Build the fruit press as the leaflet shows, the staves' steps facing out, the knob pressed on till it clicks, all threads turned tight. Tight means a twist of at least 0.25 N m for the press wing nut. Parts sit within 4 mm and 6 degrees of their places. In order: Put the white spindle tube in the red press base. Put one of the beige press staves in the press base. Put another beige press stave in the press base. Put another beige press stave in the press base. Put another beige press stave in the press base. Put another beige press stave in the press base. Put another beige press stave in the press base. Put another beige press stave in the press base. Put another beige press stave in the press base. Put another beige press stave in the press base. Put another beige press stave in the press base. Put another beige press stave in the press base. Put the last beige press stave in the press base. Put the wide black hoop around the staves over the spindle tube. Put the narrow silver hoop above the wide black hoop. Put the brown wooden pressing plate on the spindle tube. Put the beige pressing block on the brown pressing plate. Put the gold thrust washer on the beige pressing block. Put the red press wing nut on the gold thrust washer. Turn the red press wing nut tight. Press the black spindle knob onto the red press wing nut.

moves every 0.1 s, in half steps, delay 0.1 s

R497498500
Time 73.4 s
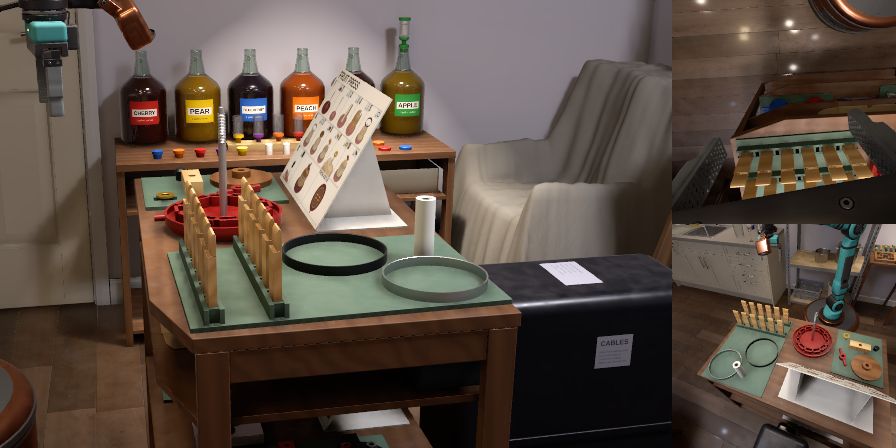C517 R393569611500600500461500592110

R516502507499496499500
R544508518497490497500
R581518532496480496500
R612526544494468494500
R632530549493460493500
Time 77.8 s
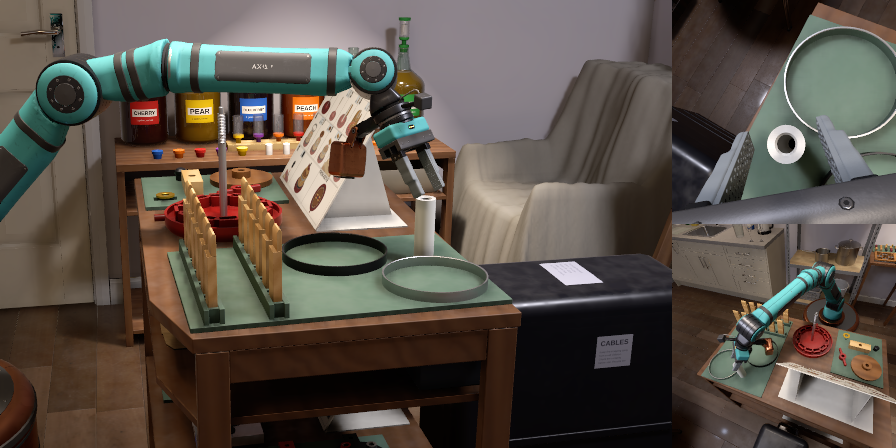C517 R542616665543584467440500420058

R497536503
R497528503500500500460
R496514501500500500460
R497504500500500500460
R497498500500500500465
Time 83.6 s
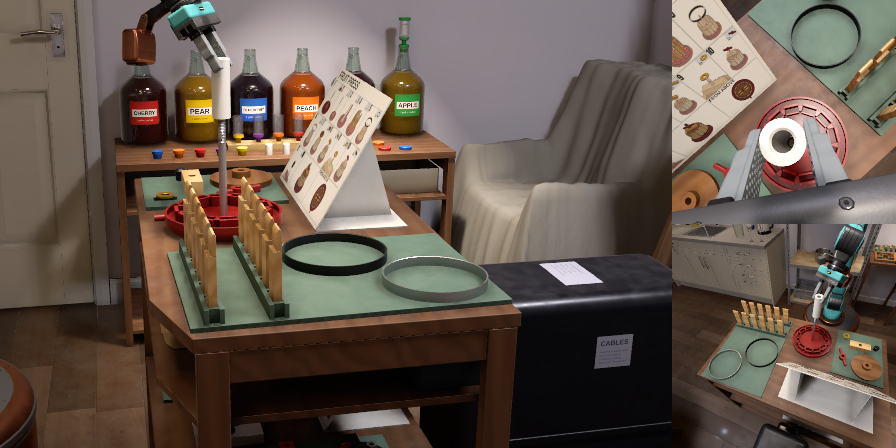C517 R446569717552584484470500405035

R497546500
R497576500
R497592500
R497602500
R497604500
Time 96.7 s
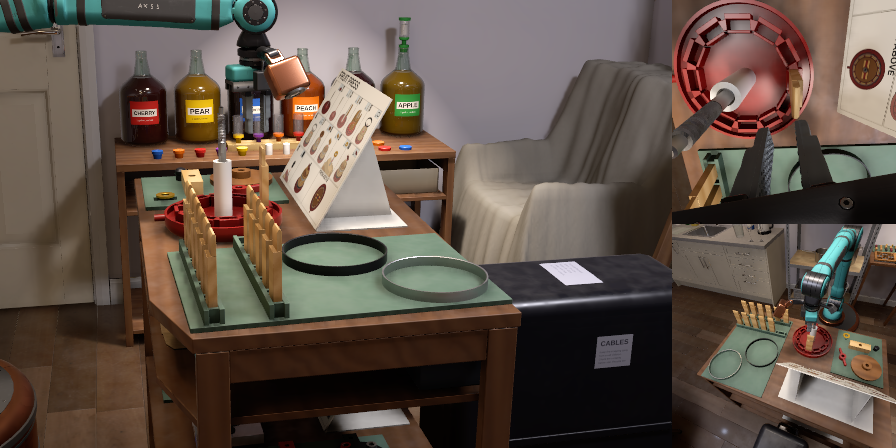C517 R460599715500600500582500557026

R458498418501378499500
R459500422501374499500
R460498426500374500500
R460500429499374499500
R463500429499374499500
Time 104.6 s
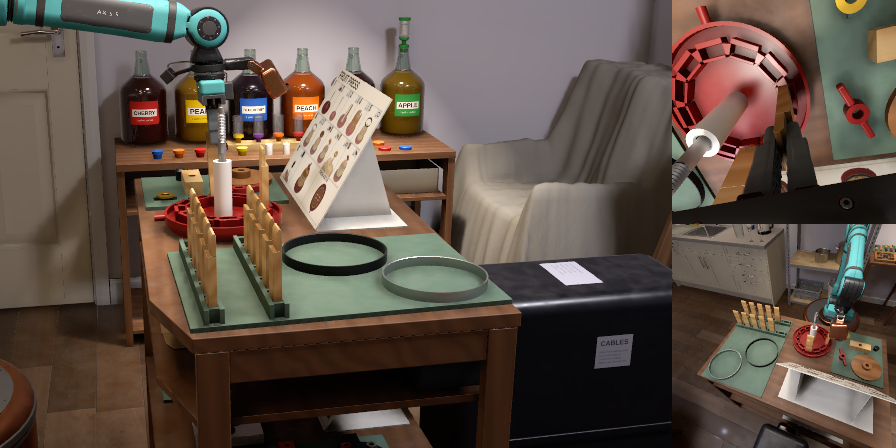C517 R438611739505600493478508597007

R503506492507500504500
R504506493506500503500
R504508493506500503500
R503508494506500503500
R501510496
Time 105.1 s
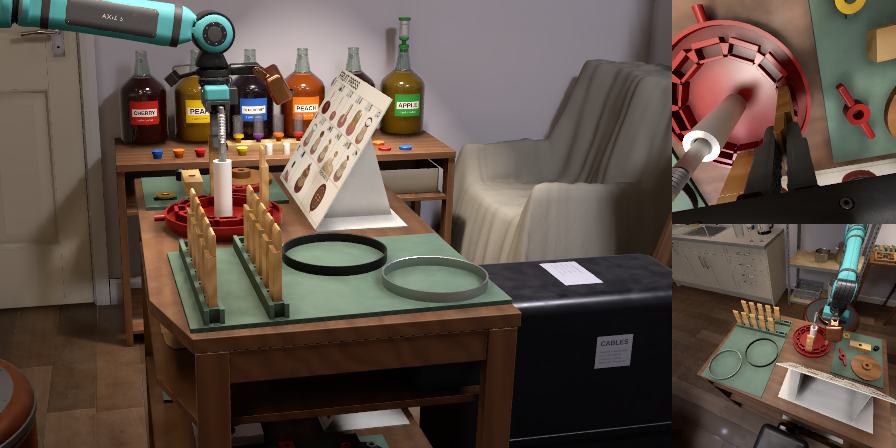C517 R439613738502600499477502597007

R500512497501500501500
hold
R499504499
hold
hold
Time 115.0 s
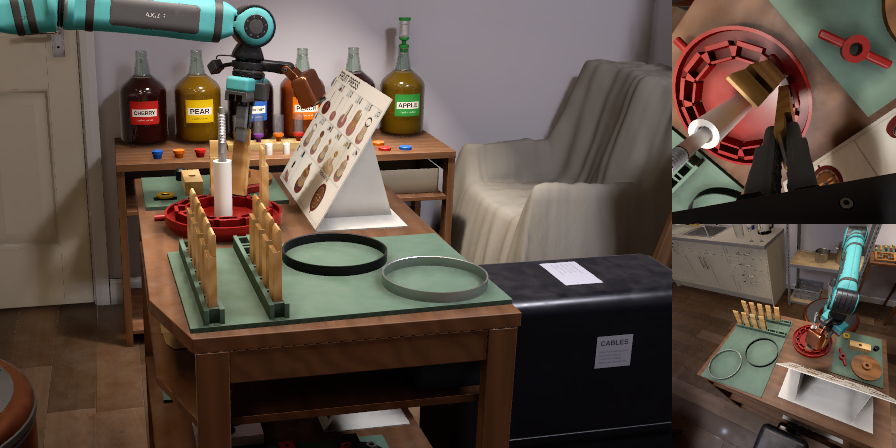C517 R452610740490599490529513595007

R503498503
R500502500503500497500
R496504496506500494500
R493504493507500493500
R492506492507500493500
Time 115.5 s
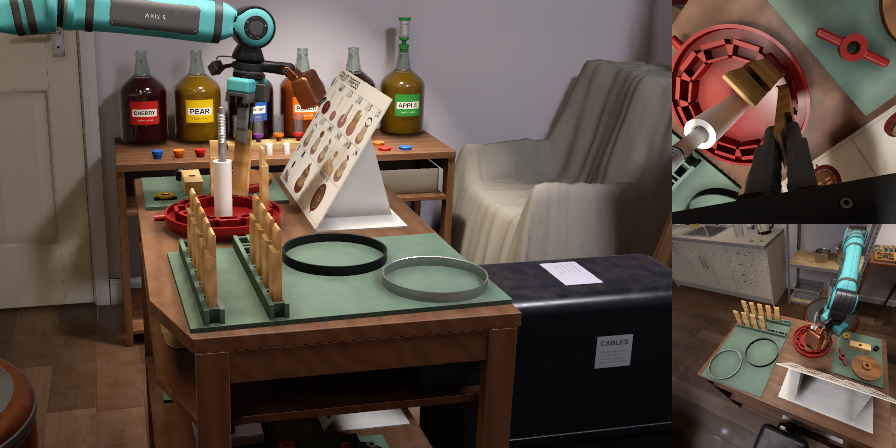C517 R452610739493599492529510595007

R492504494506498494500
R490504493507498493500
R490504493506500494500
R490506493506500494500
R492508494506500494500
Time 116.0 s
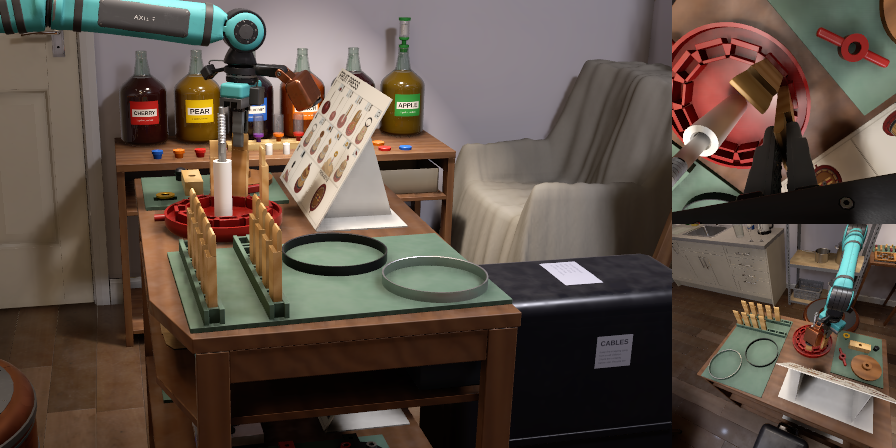C517 R451612738497600497529504596007

R493508496506500494500
R494508494
R496510496
R497510497503500500500
hold
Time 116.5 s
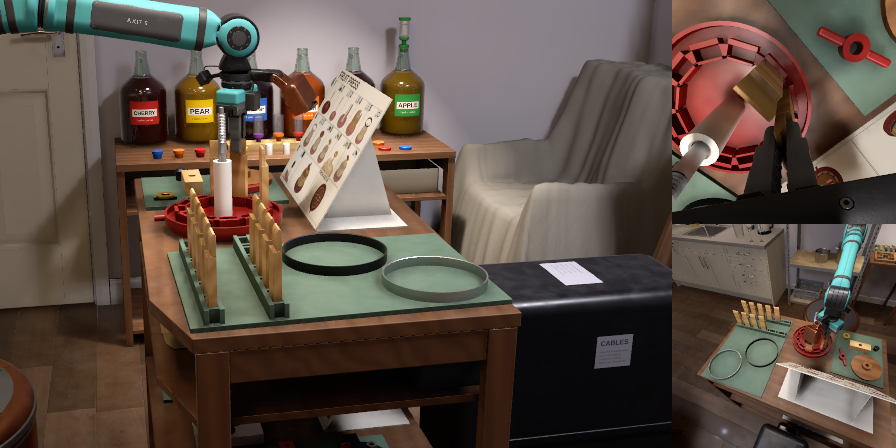C517 R450615737499600500529500596007

R497500500500500500500
hold
hold
hold
R497498500500500500513
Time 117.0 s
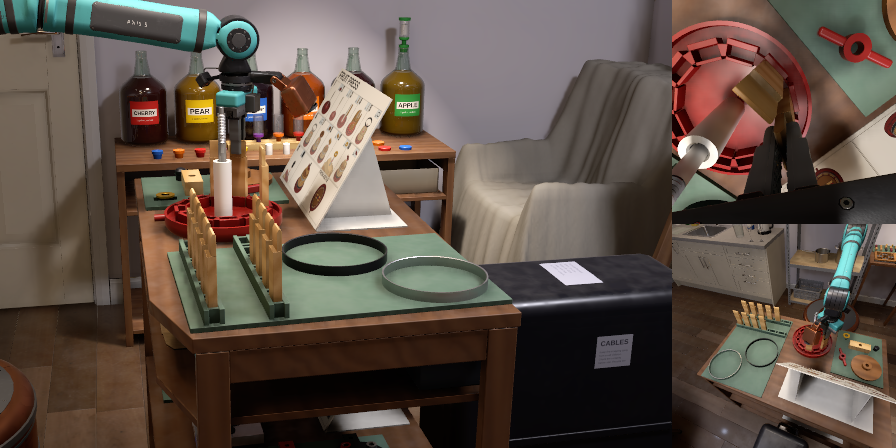C517 R450615737500600500529500596007

hold
hold
hold
R499494501
R499474501
R497452500
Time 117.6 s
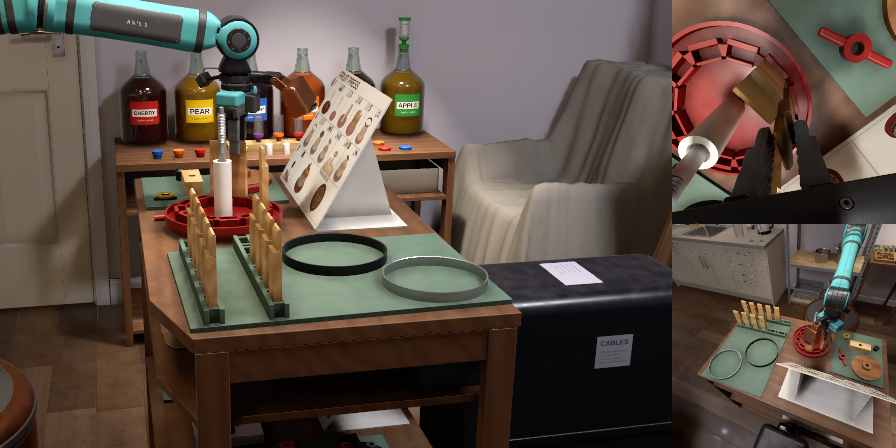C517 R450615737499600500529500596020

R499428499
R501418493500504500500
R508428477500508500500
R516448456500514500500
R523472421500522500500
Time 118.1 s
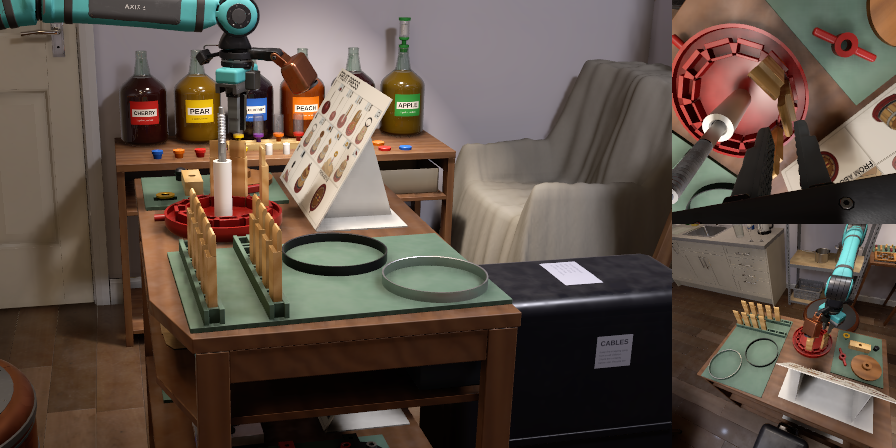C517 R451601735500600500532500595020

R528488390500530500506
R523496364500540500500
R513498351499546499500
R496498346499552499500
R483500344499556499500
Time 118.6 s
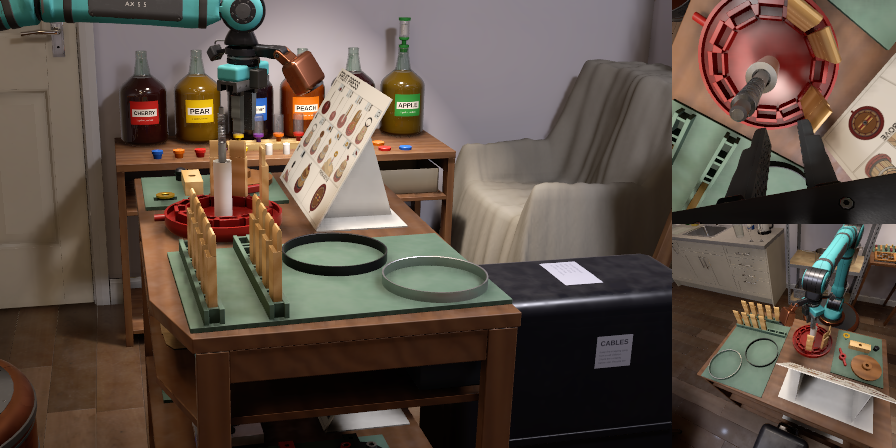C517 R455599710499600501556500583026

R472500347499558499500
R463500347497558500500
R455500350497556500500
R448500352497552500500
R443500359497548500500
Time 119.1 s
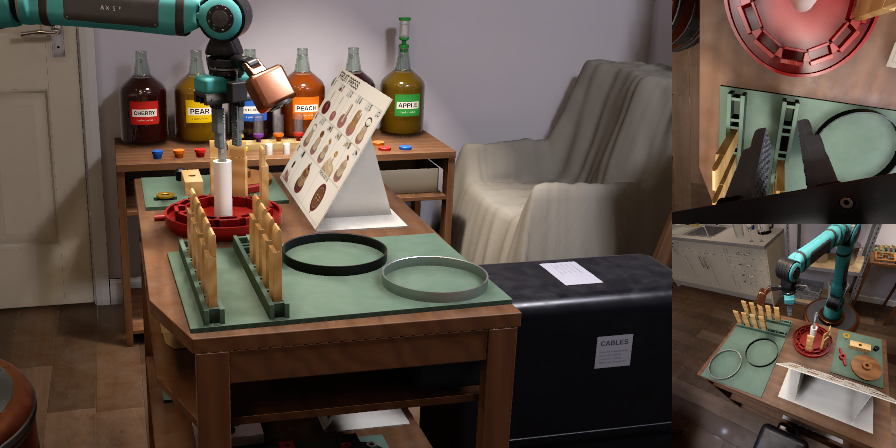C517 R449600677500600501585500553026

R445502366497542500500
R455516393497534500500
R466534421499524501500
R479546456499514501500
R489548480
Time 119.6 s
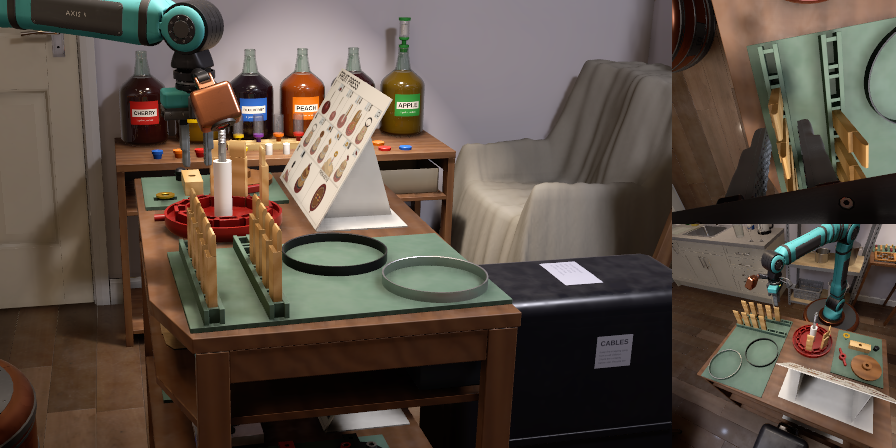C517 R440603653500600500596500529026

R494534494
R496516499499502499500
hold
hold
hold
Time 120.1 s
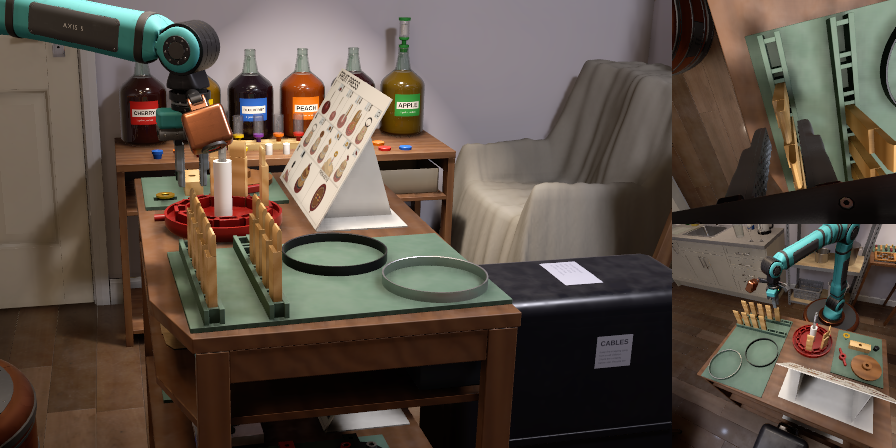C517 R439609651500600500596500526026

hold
R499508501
R497522500
R497536500
R497542500
R499538501
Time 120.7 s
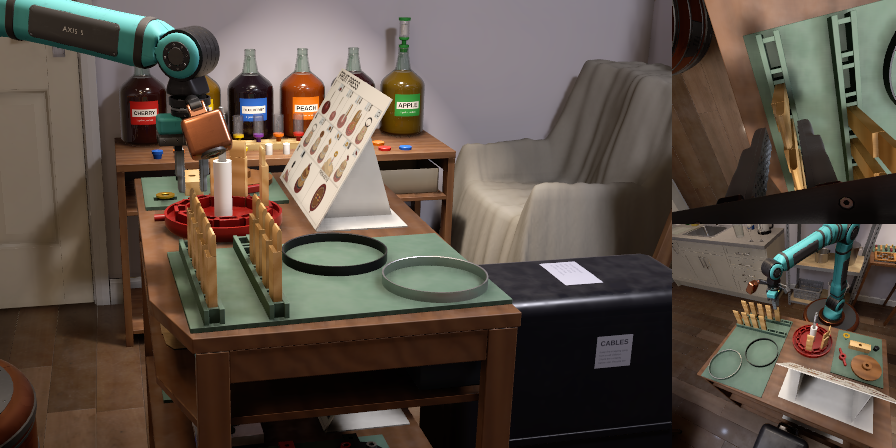C517 R439614651500600500596500526026

R499528501500500500474
R497516503
hold
hold
R497506500
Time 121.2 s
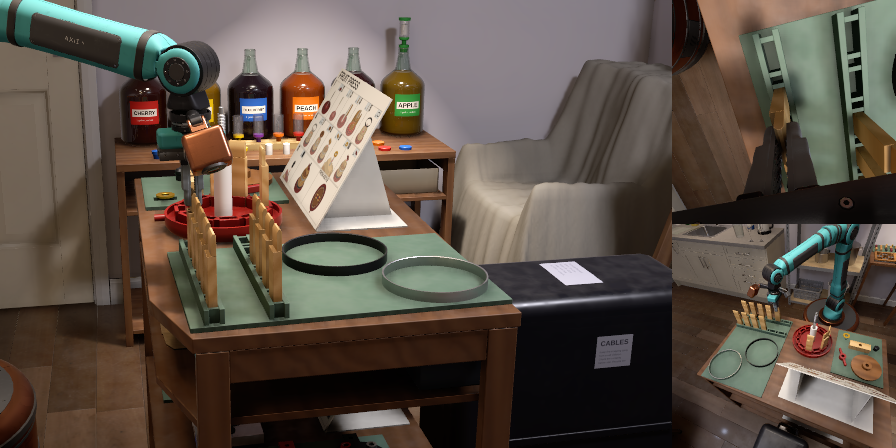C517 R439618651500600500596500526007

hold
R497502500
R497484500
R499462501
R496434504500502500500
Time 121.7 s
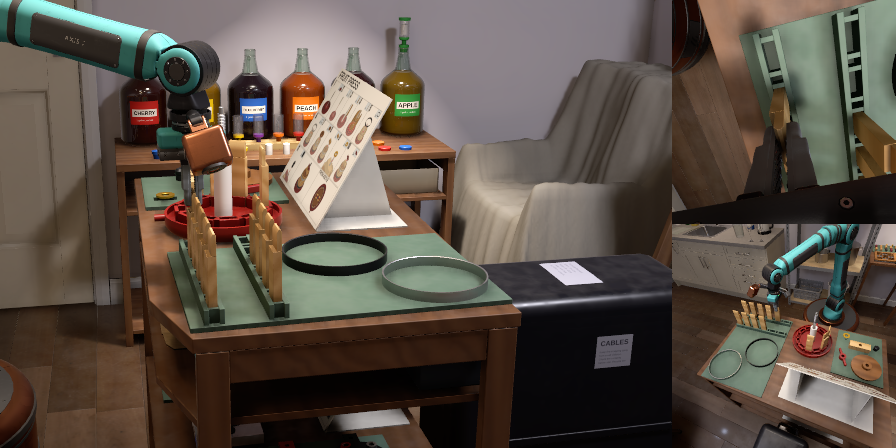C517 R439616651500600500596500526007

R494420511501504499500
R493428530501510499500
R490446555501516499500
R486466591501526499500
R482478617501536496500
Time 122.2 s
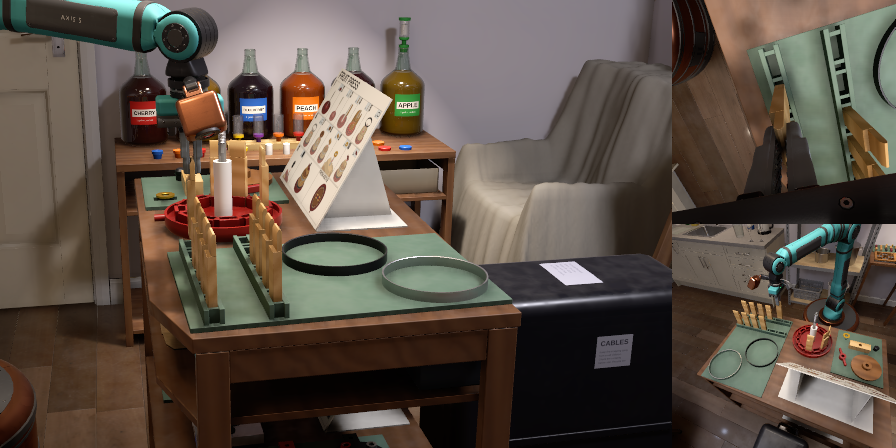C517 R438603659501600500598499517007

R477484636503546494500
R476486643504552493500
R477488644504556493500
R477490644503558492500
R477490644501560493500
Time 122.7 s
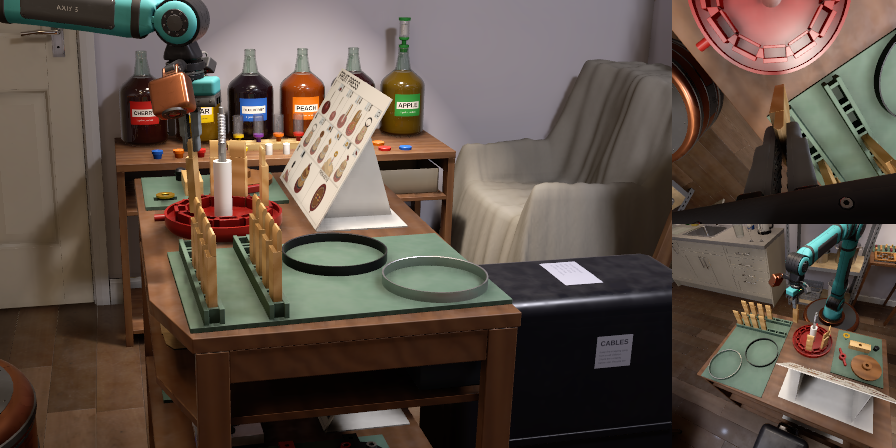C517 R434601689506600500598494479007

R476488643501560493500
R476488643501560493500
R476488643501556493500
R477490639501550493500
R479496629501542496500
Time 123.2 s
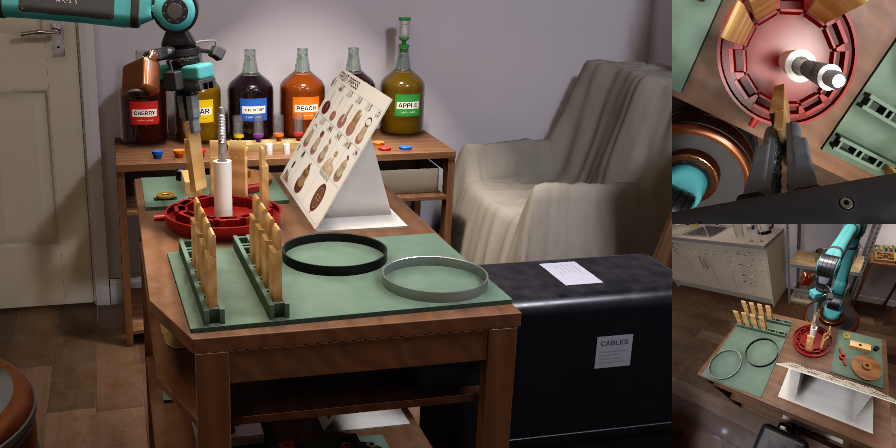C517 R430599719511599496580489440007

R483512602501532496500
R489530571500522497500
R493542538501514499500
R496544516
R497532503
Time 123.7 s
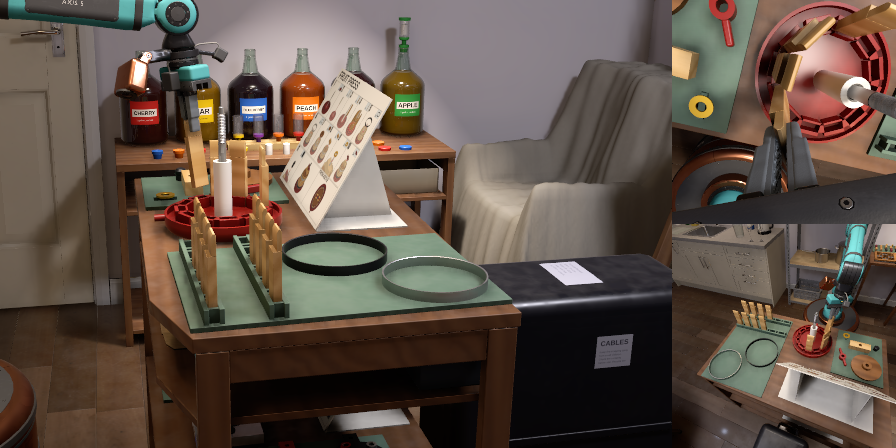C517 R427605734512599495568488428007

hold
hold
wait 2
R499500501
R499504501
R499508501
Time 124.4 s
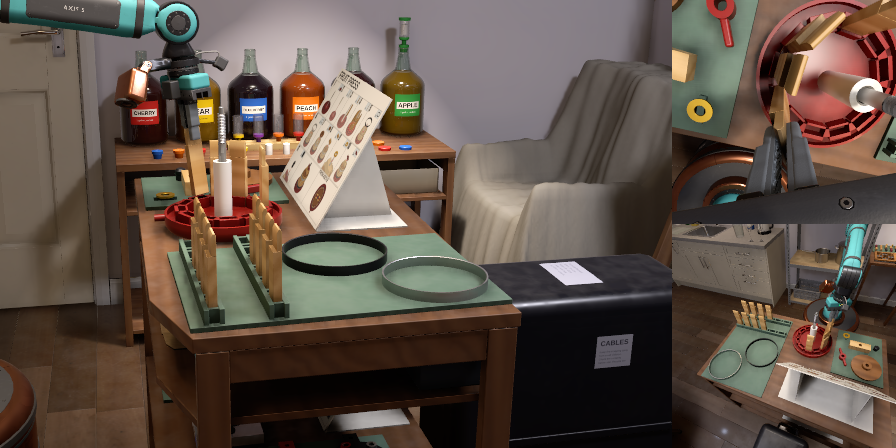C517 R427608734512599495568488428007

R497508500
R497506500
R494502500
R492500500
hold
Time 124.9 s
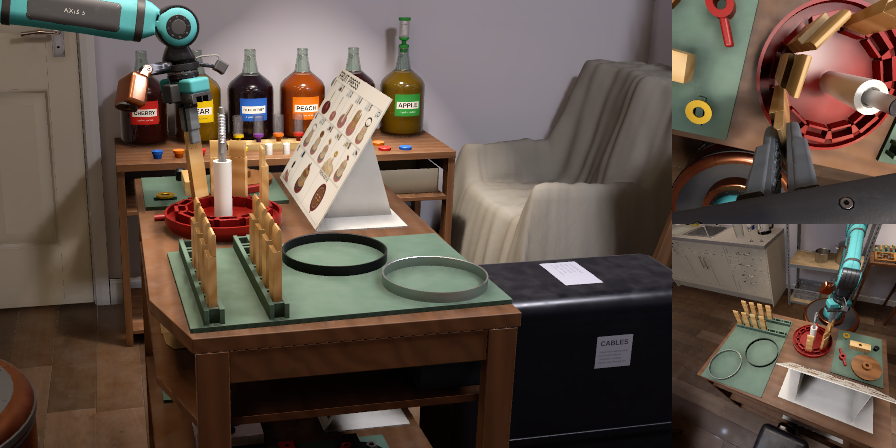C517 R427610734512599495568488428007

R494500500499502501500
R499502499500502506500
R503504497503500508500
R507506496504500510500
R507506496504500510500
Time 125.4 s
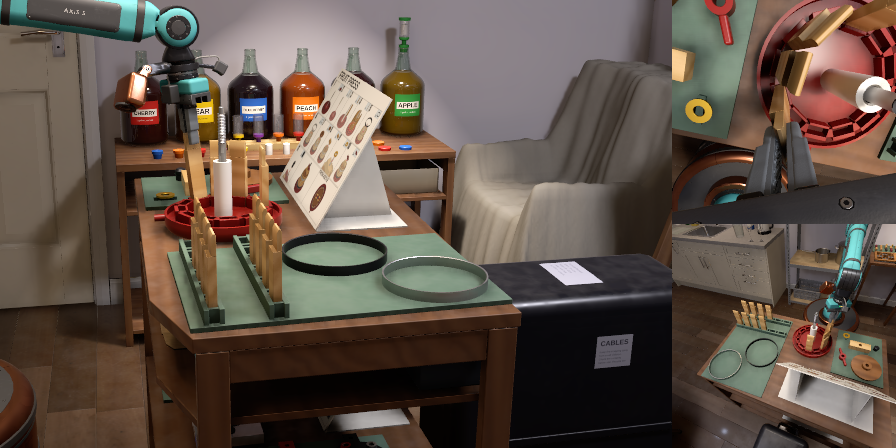C517 R427610734510599495568490427007

R507506496503500508500
R506506497503500508500
R506506497504500507500
R506506497504500507500
R506508497503500506500
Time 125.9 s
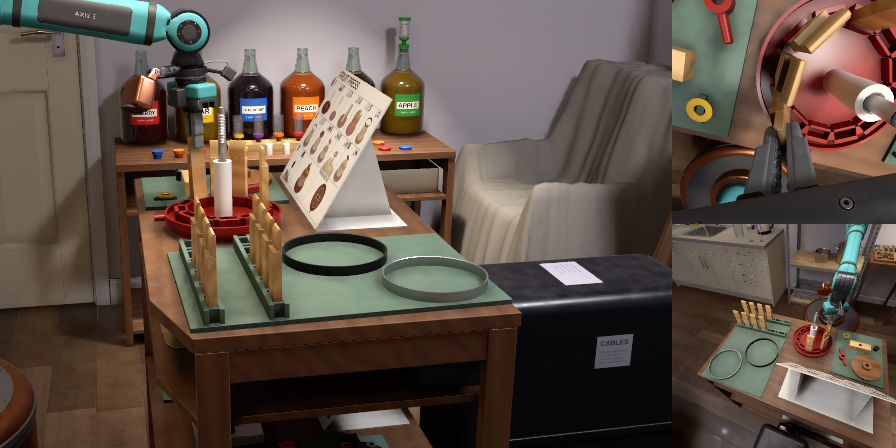C517 R429612733503600498568496427007

R506508497503500506500
R503510497501500504500
R501510499
R500508500
hold
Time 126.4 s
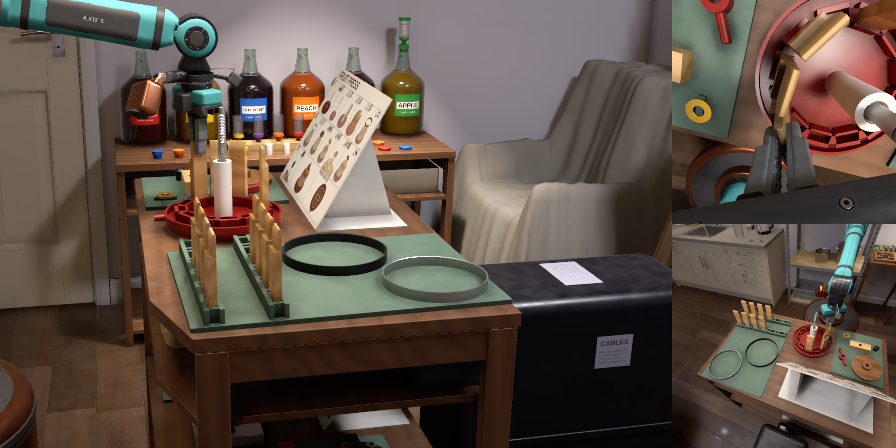C517 R430615732500600499568500427007

hold
R497500500500500500513
hold
R497500500
hold
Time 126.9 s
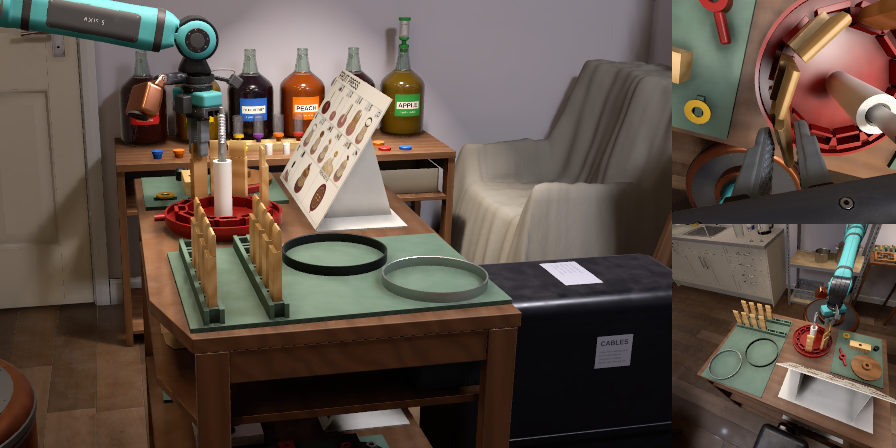C517 R430615732500600499568500427020

R499492501
R499472501
R497448500
R497426497
R499420490500498500500
R503430475500492500500
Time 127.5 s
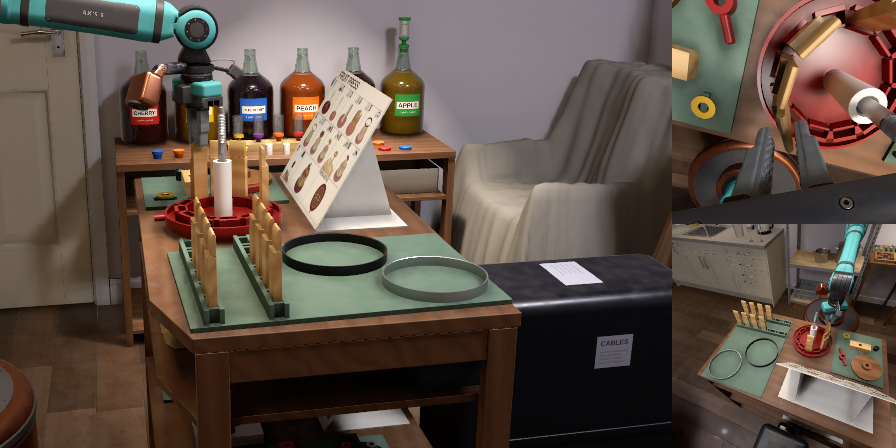C517 R430606732500600499569500427020

R506450452500486500500
R513470419500478500500
R521484391500472500506
R531492370500464500500
R538496360500458500500
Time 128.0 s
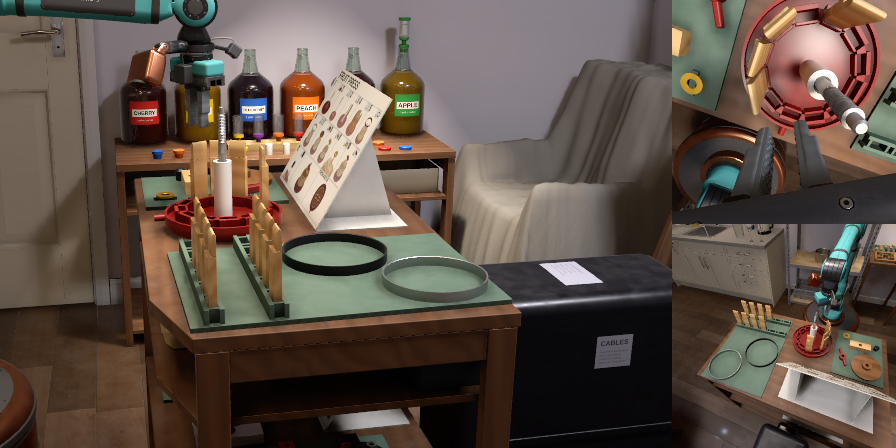C517 R433598718500600500578500438026

R547496357500452500500
R551496359500450500500
R556496361499448499500
R561494363499446499500
R565494364499446499500
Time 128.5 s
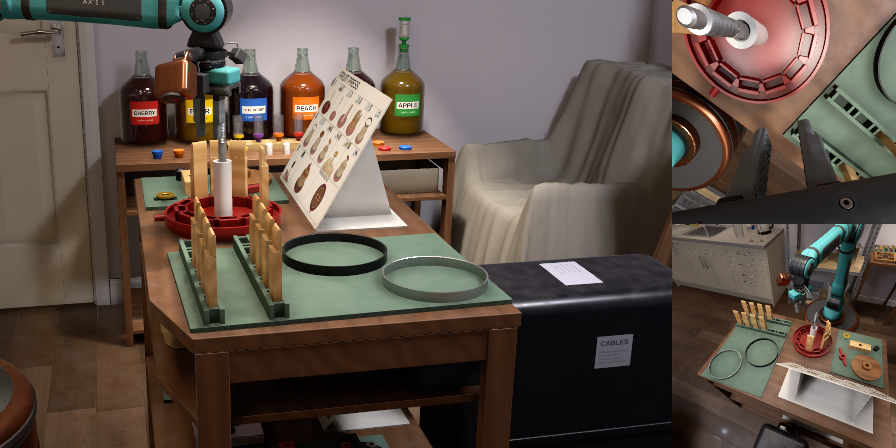C517 R444598688499600501595501469026

R568496364499446499500
R569496366499448499500
R569496368499452499500
R568502376499458499500
R561514388499464499500
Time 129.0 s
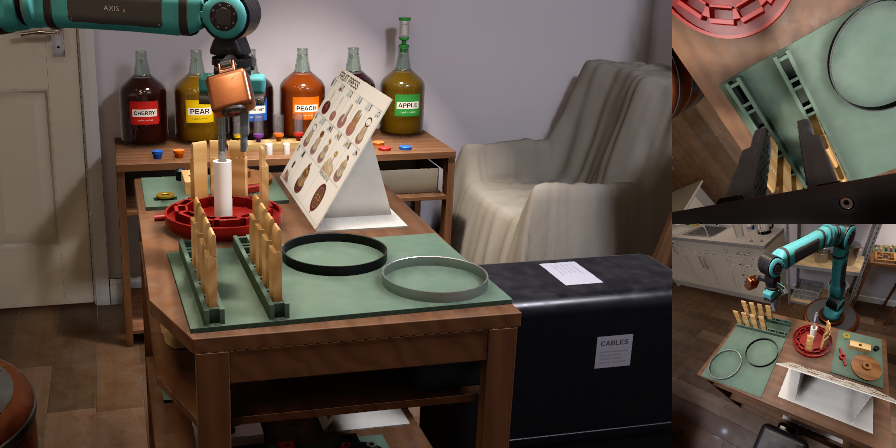C517 R458597659499600501600501507026

R547536414499470499500
R530554442499478499500
R516562470499486499500
R506552489
R499532499
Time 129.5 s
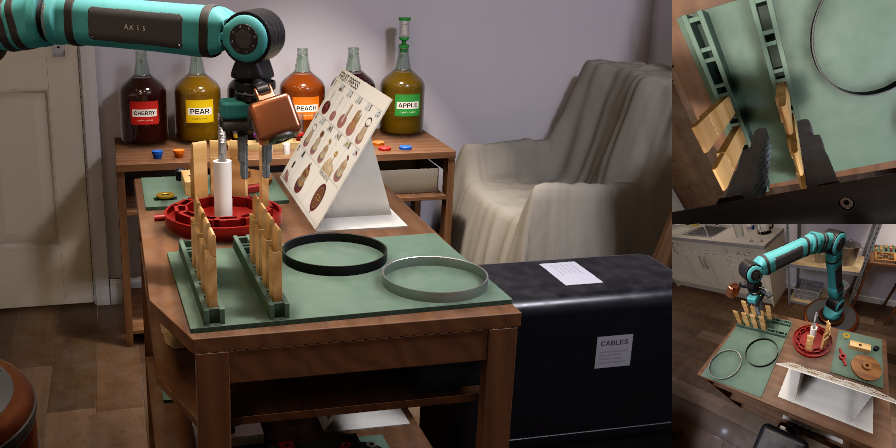C517 R467606644499600500597500526026

hold
hold
R499498501
hold
hold
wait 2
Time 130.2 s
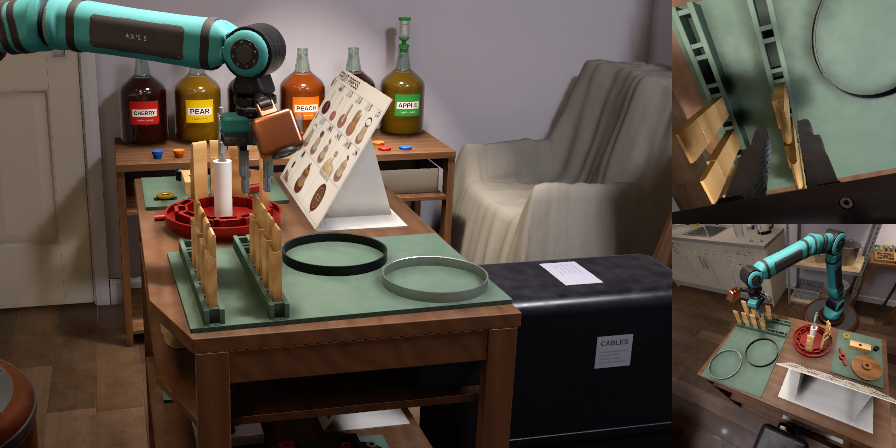C517 R467610644500600500597500526026

R497496503
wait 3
R497510500
R497522500
R496536499
R497540500
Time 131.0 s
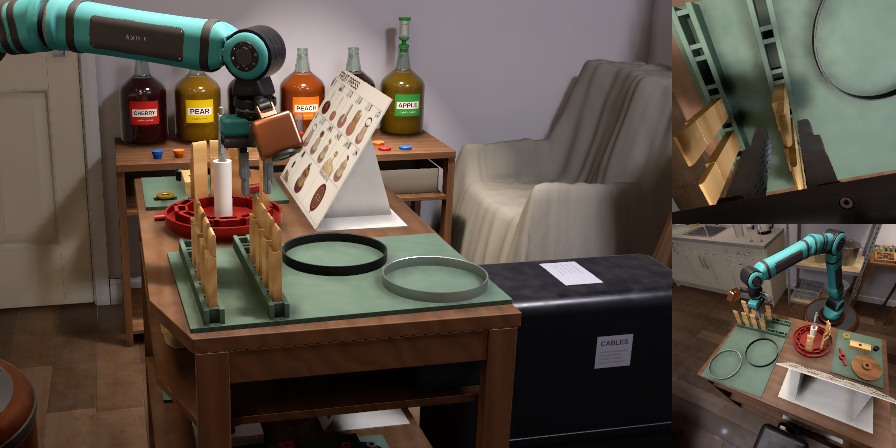C517 R467612644500600500597500526026

R497538500
R499528501500498500474
R497516500
hold
hold
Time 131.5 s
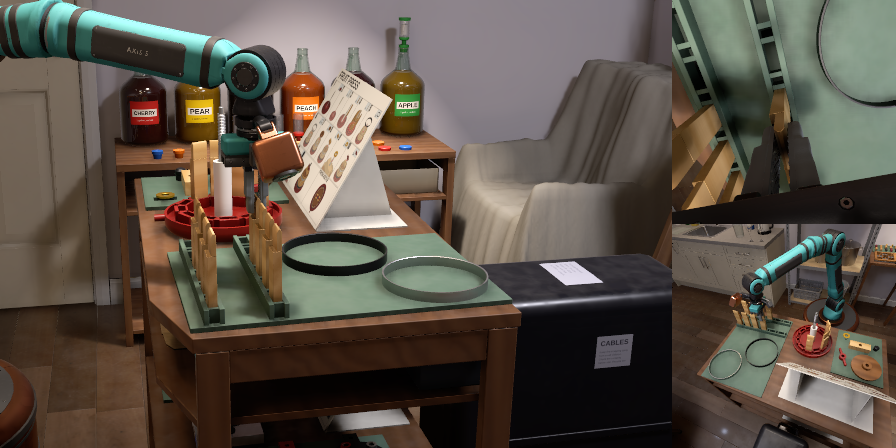C517 R467618644500600500596500527007

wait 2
R499498501
R499478501
R497454503
R494418506500490497500
R493394513500478497500
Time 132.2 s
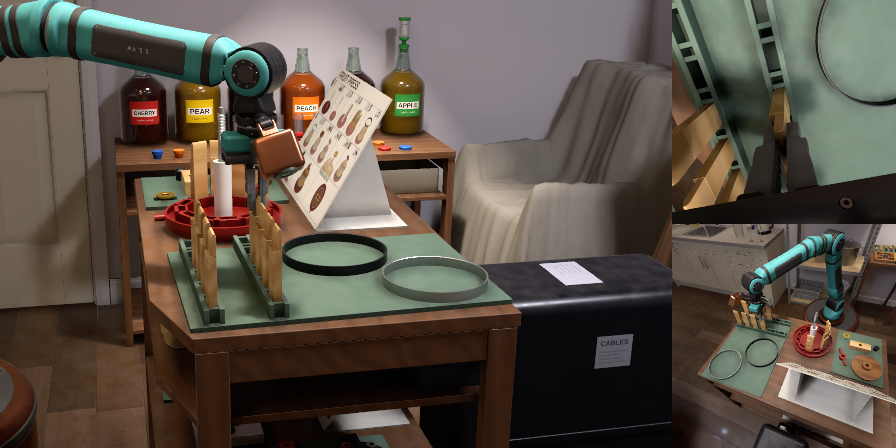C517 R467615644500600500596500527007

R490386538501456499500
R486392568501434499500
R480412605503412497500
R475430627504396499500
R472448639506386500500
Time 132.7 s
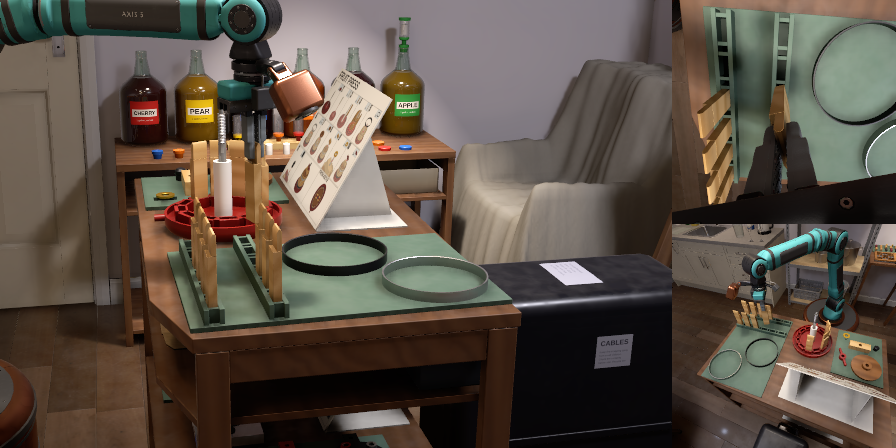C517 R465593656501600501576499565007

R472456639506380500500
R470462634506376500500
R472462630506376500500
R475464627506376503500
R477464624506376503500
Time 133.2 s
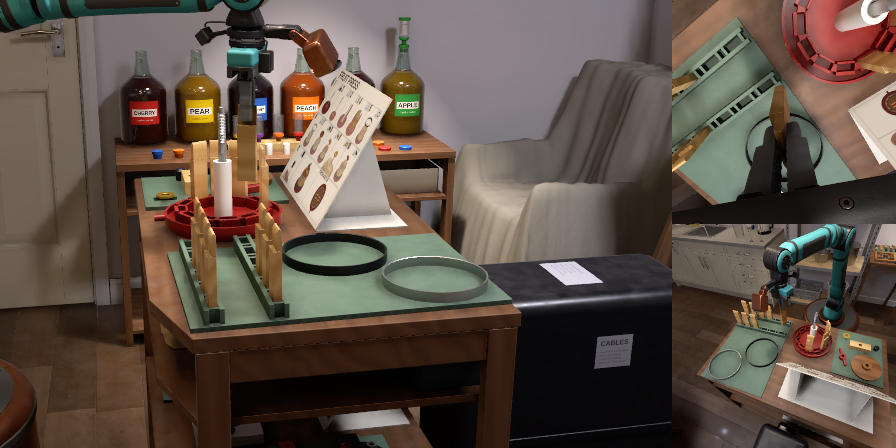C517 R459585685498600503496497600007

R482466623506376506500
R483464622504376504500
R489464624503376506500
R493466623501376507500
R501470620500382506500
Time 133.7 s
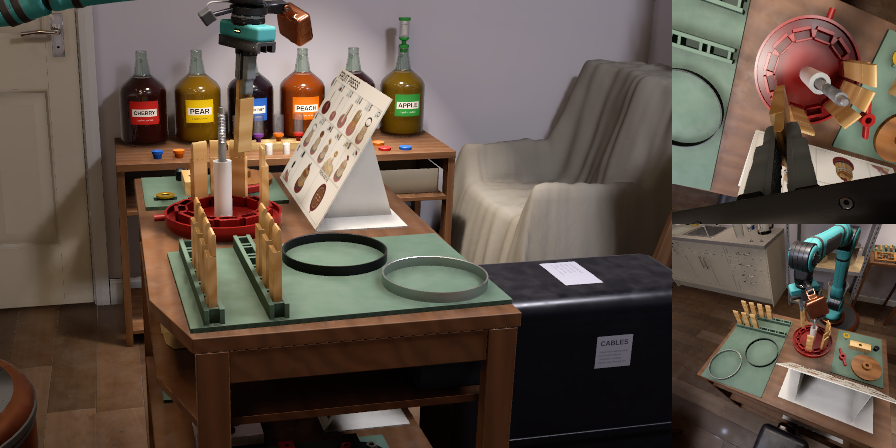C517 R456577711492600501417493556007

R510478612500392506500
R514504593500404506500
R514540574499412504500
R511586548499410504500
R506616528499406501500
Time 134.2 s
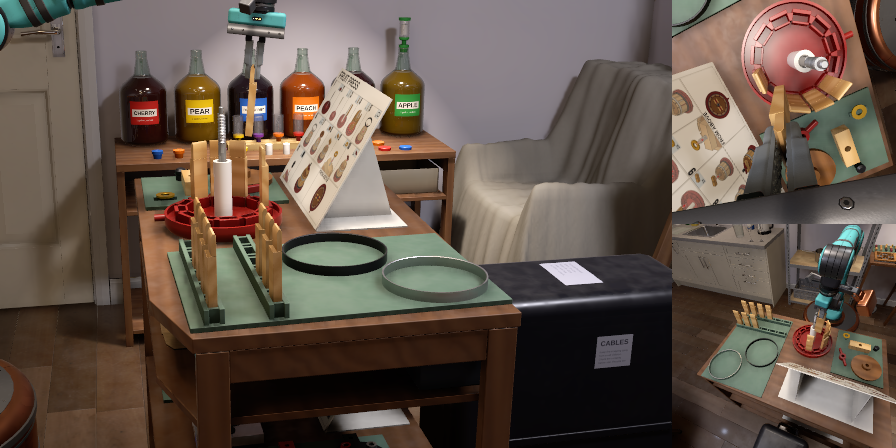C517 R459579732491599493402490483007

R501630513499412501500
R499626504499426501500
R499602501499450501500
R499574499499472501500
R499540499
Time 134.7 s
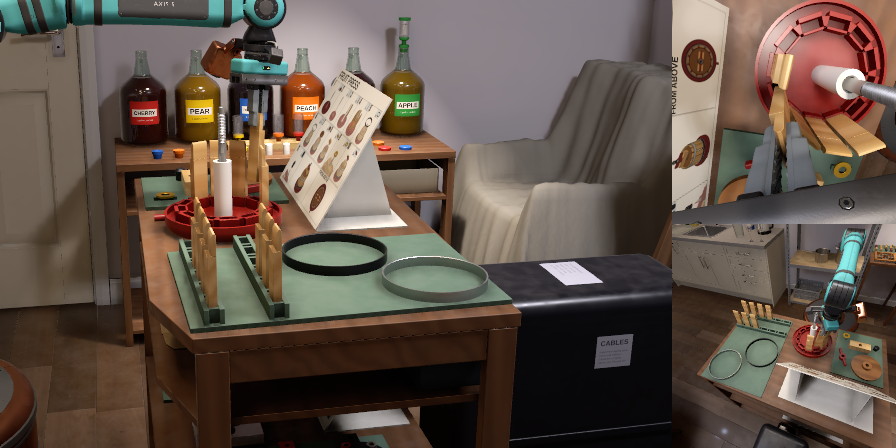C517 R460604734495599488426488434007

hold
hold
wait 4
R499498499
hold
hold
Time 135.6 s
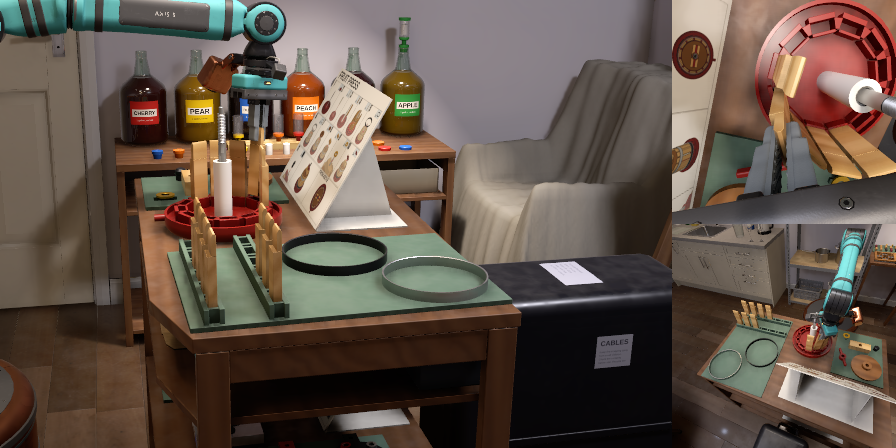C517 R460608734495599487427487432007

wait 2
R499502501
R499506504503498500500
R499508504
R499508501
R499504501
